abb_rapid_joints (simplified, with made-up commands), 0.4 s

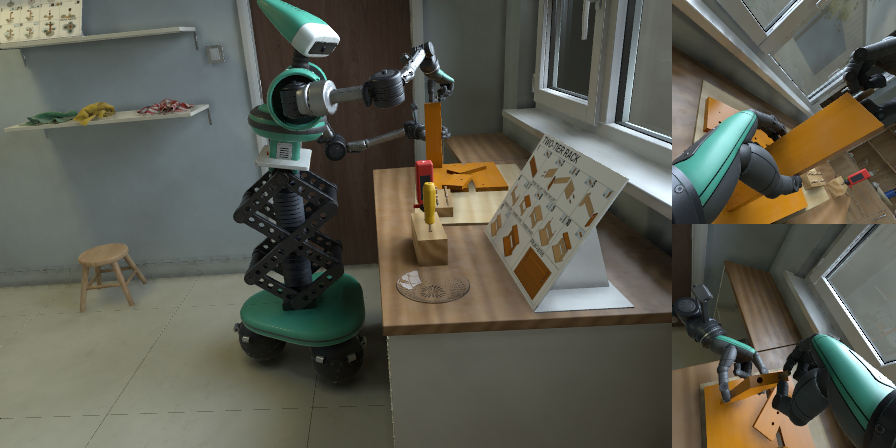R joints 104 25 -77 90 78 -69 28, 566 48 1012, -1 5 -100, 77 64 2, 4, tips 17 33 106, 18 61 107, 6 43 73, -10 40 63, -22 40 57. L joints 26 12 -3 89 96 -65 15, 551 58 892, -23 -97 -1, -97 23 0, 54, tips 15 -10 124, 23 -79 125, 6 -80 125, -10 -43 56, -22 -42 51. Torso joints 188. Base. Camera 184 -1836 1291, -2 93 -36, 100 -1 -9
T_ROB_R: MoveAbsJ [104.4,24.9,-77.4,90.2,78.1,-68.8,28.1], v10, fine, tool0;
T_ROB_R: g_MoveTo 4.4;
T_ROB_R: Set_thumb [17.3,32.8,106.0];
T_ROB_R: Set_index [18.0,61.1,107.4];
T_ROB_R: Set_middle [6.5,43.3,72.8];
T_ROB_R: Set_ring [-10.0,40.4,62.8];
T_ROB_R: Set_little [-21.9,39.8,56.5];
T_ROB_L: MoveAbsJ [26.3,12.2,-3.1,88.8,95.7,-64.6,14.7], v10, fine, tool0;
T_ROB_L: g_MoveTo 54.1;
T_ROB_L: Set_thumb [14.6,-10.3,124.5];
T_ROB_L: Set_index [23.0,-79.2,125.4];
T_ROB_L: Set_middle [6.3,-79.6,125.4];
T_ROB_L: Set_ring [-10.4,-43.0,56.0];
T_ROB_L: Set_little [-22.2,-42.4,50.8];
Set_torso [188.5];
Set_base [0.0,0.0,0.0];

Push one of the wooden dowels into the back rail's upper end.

T_ROB_R: MoveAbsJ [105.1,24.5,-76.9,89.7,78.6,-69.5,27.8], v20, fine, tool0;
T_ROB_R: g_MoveTo 5.1;
T_ROB_R: Set_thumb [17.2,32.2,106.1];
T_ROB_R: Set_index [17.5,61.3,107.3];
T_ROB_R: Set_middle [6.5,43.5,74.2];
T_ROB_R: Set_ring [-10.0,40.6,66.2];
T_ROB_R: Set_little [-21.0,39.8,58.7];
T_ROB_L: MoveAbsJ [26.3,12.3,-3.1,88.9,95.7,-64.6,14.8], v10, fine, tool0;
T_ROB_L: g_MoveTo 39.0;
T_ROB_L: Set_thumb [17.6,-41.8,118.5];
T_ROB_L: Set_index [21.9,-64.7,123.3];
T_ROB_L: Set_middle [5.5,-65.0,121.4];
T_ROB_L: Set_ring [-10.7,-42.5,55.9];
T_ROB_L: Set_little [-21.7,-41.9,51.1];
Set_base [0.1,0.0,0.0];
